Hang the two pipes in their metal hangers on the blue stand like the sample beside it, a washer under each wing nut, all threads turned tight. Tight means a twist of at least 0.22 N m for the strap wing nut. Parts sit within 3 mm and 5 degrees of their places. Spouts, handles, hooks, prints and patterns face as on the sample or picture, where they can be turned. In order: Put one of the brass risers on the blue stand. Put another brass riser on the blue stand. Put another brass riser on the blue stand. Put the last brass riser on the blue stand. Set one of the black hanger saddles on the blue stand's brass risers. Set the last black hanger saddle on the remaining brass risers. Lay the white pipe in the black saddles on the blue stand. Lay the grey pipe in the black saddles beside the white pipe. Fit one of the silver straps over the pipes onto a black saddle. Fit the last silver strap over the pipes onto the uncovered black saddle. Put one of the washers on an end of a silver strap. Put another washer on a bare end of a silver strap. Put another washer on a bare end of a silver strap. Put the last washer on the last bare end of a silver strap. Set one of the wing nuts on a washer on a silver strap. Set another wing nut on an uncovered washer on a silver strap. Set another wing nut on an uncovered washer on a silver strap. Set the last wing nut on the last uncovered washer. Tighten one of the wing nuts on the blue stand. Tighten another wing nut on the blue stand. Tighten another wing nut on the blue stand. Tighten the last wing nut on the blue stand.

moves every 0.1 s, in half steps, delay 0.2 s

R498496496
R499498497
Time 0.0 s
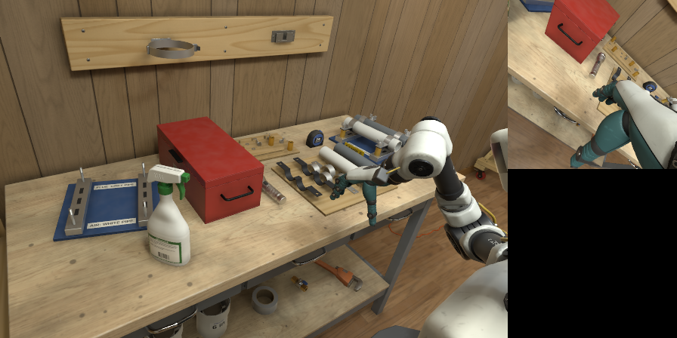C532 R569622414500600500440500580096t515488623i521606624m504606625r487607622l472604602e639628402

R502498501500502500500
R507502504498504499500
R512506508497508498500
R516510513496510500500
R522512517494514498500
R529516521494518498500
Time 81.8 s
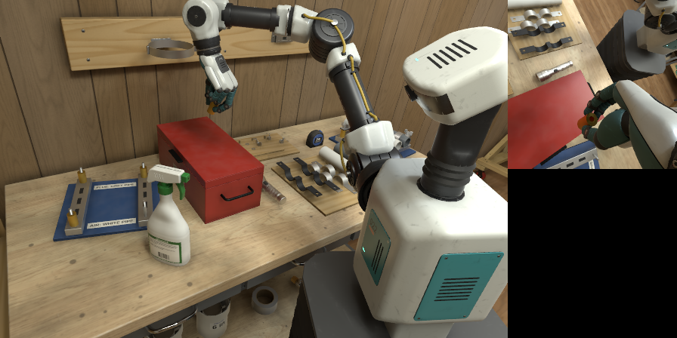C532 R476584465469593520583537459012t515532624i524560625m506558625r489543556l478542551e544534460

B544524499
B539521500
B534518500
B526514500
B518510500
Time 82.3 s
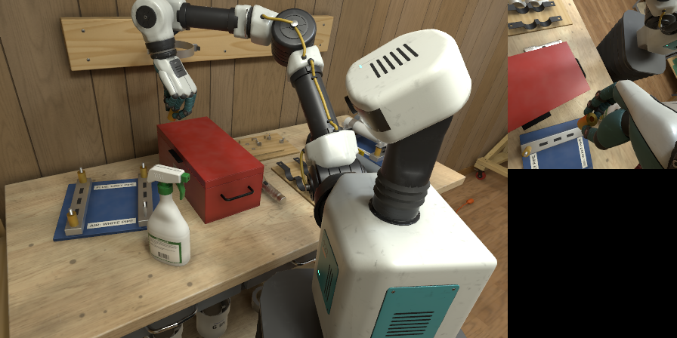C532 R453584450469593520583537459012t515532624i524560625m506558625r489543556l478542551e522535446

B509505500
hold
hold
hold
hold
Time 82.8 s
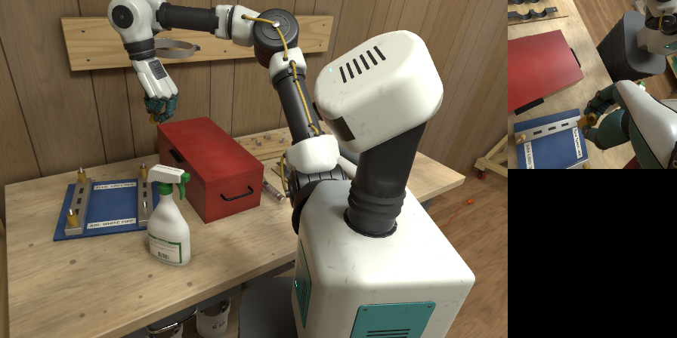C532 R445584445469593520583537459012t515532624i524560625m506558625r489543556l478542551e514535441

hold
hold
hold
hold
R504498498500502500500
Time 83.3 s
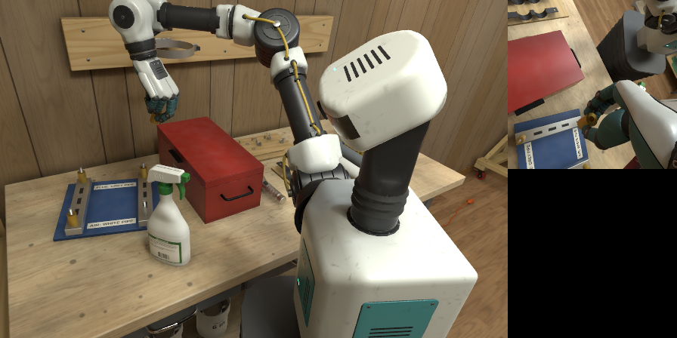C532 R445584445469593520583537459012t515532624i524560625m506558625r489543556l478542551e513534440

R498504492495510497500
R491516485491520492500
R482536476484534485500
R475558469480546480500
R469582463479558474500
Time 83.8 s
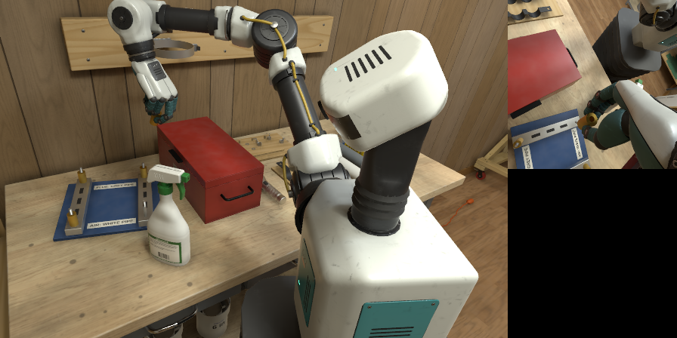C532 R445586444472594519581533453012t515532624i524560625m506558625r489543556l478542551e511535440

R467600462480562473500
R472616463484560473500m500493497
R477624469488552478500
R485622476492538483500
R490612482496526488500
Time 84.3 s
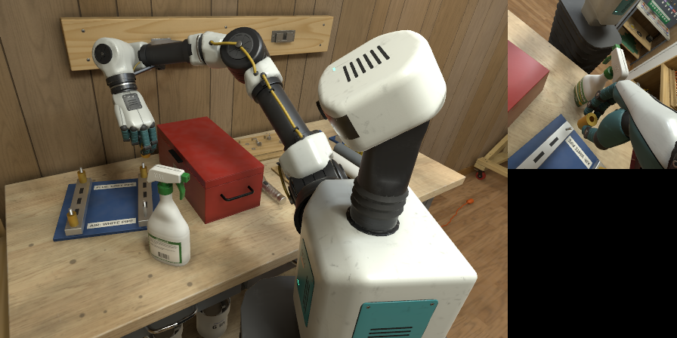C532 R438607436500600510555508417012t515532624i524560625m506558625r489543556l478542551e497546441

R496588488499514494500
R500558493498506499500
R502526497
R504506498
hold
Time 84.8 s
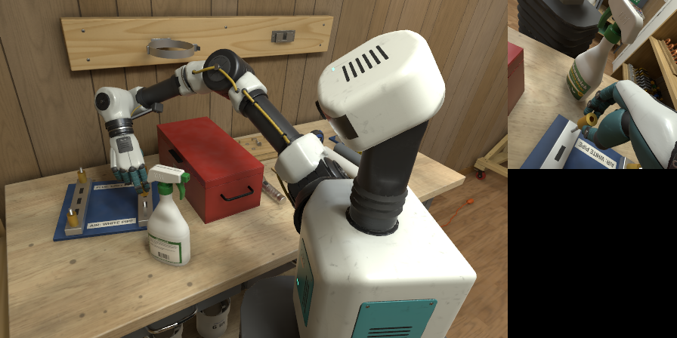C532 R435632433512599505537500407012t515532624i524560625m506558625r489543556l478542551e489557442

hold
hold
R501500498499500502500
R501506498498500503500
R502510497498500503500
R502510497498500503500
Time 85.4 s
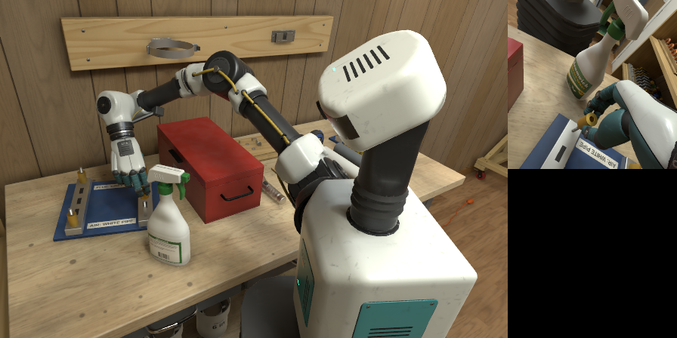C532 R435633432511599504537500407012t515532624i524560625m506558625r489543556l478542551e489557442

R502510497
R502514497
R502526497
R504538498
R504544498
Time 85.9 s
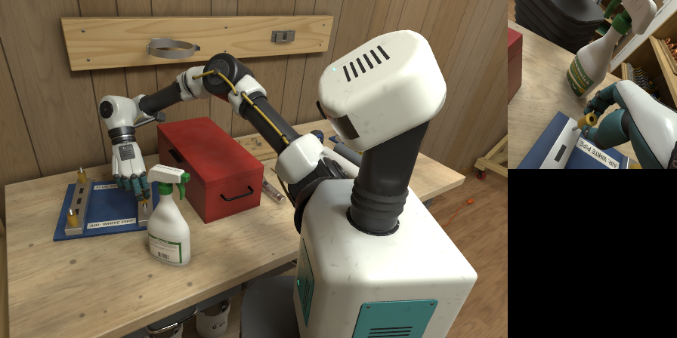C532 R435637432509600502537499407012t514532624i524560625m506558625r489543556l478542551e489559443

R503542499
R503536499
R501526498
R502512497
R504502498
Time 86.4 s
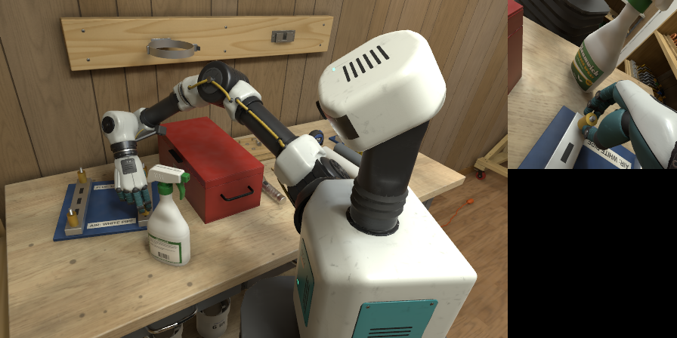C532 R435647432509600502537499407012t514532624i524560625m506558625r489543556l478542551e486563443

hold
hold
Rt502515496i498490497m500494498
Rt501505499i499497499m500498499
Rt500499500i500501500m500501500
Rt500497500i500503500m500504500
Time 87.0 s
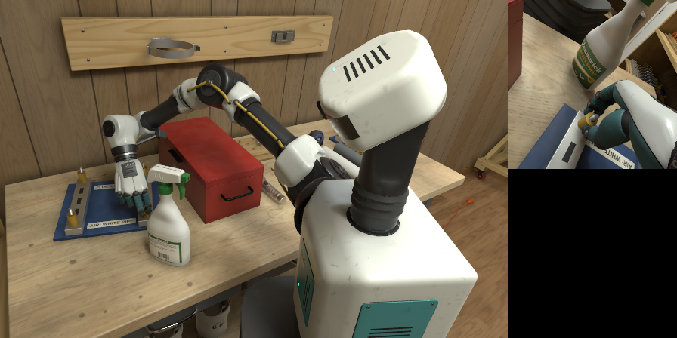C532 R435649432509600502537499407013t514532624i524560625m506558625r489543556l478542551e486564443

Rt500496500i500505500m500505500
Rt501492500i500510500m500512500r500498503l501498502
Rt501494500i500507500m500509500r500499503l500499503
Rr500498506l501498505
Rr500500504l500499504
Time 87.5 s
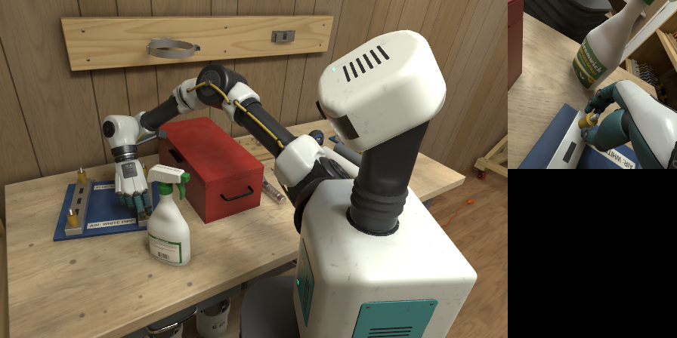C532 R435649432509600502537499407025t514526624i524567625m506565625r490542557l478541552e486564443

Rr500500504l500500502
R501494498r500500502l500500502
R501478498r500500502
R504454498t500501500i500501500r500499503l501499503
R506422499t500507499i500498500m500498500r500499501l501500501
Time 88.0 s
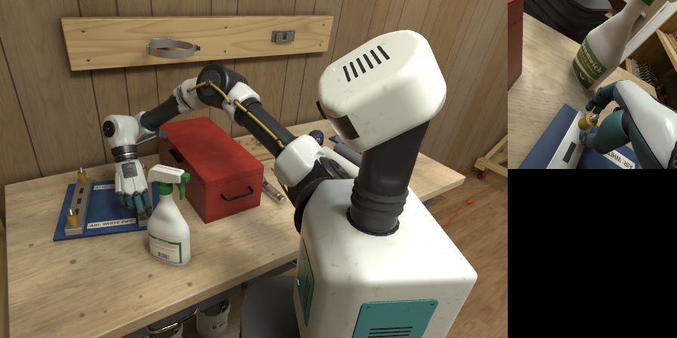C532 R435649432509600502537499407033t515522624i524570625m506571625r490541563l478540557e486564443

R508396498501498503500t500501500i500501500m500501500r500499501l501500501
R513376501503496507500t500507499i499496500m500497500r500500499l500500499
R521368504505494510500t500498500i500501500m500501500r500500501l500500501
R530364510506490513500t500505499i500497499m500497499r500500499l500500499
R538366510509486515500t500497501i500501501m500500501r500500501l501500501
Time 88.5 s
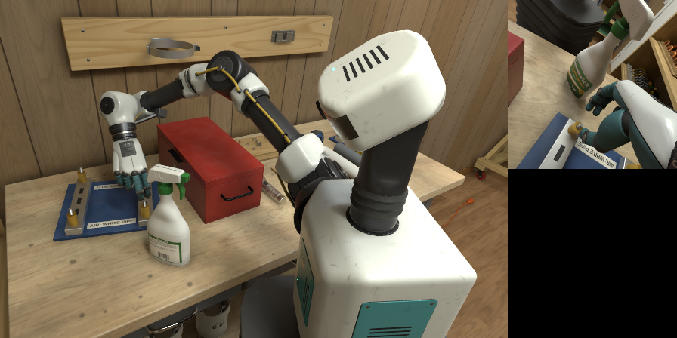C532 R436631432507600503538500408029t515526624i524570625m506570625r490540565l479539559e492556444

R548372514512484522500i500500501m500500501
R557384518516480527500
R561410520518480528500
R559436519517480525500
R551470516516482520500
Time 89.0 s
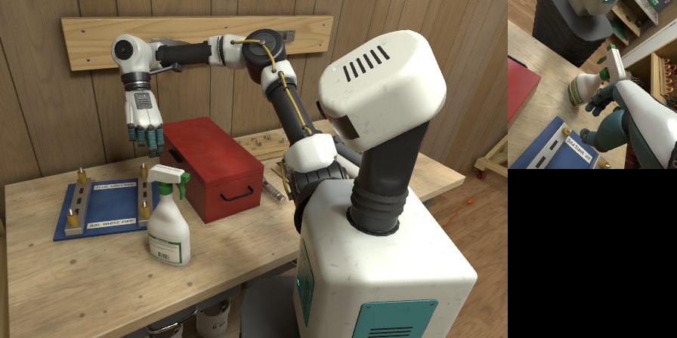C532 R445600436489599511548515413029t515525624i524569626m506569625r490540566l479539560e512546449

R540494512514486516500
R526516507510490511500
R515526503506494506500
R506520499503498502500
hold
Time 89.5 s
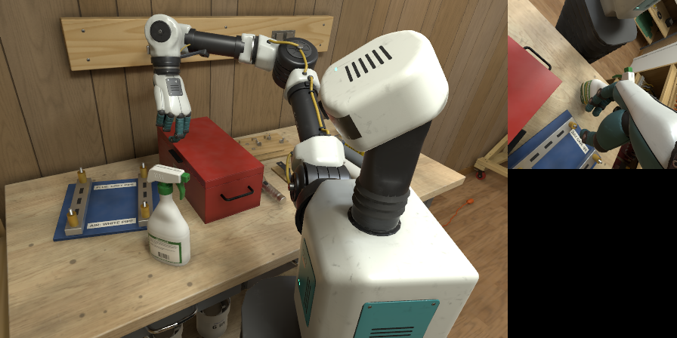C532 R455593441470593521554534423029t515525625i524569626m506569625r490540566l479539560e527552457

hold
R502496497500500500500
hold
R501498498
B497500496
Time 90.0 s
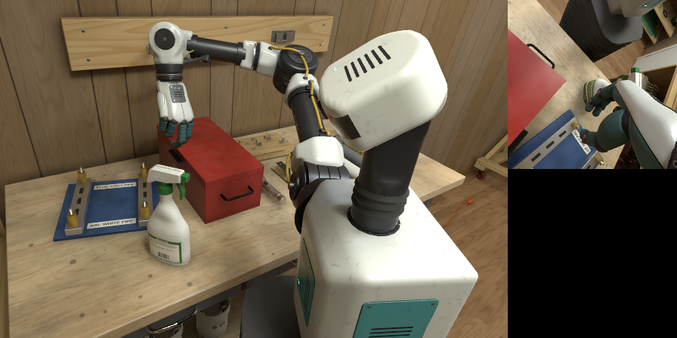C532 R456596441469593522555536424029t515525625i524569626m506569625r490540566l479539560e528555458

B486498485
B472497470
B458496456
B446496444
B440496437
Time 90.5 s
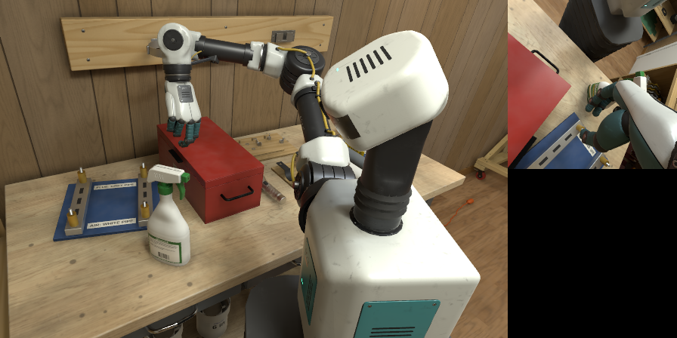C532 R463597445471593523552535422029t515525625i524569626m506569625r490540566l479539560e539556460

B439496435
B442496438
B450496446
B461497457
B474498471
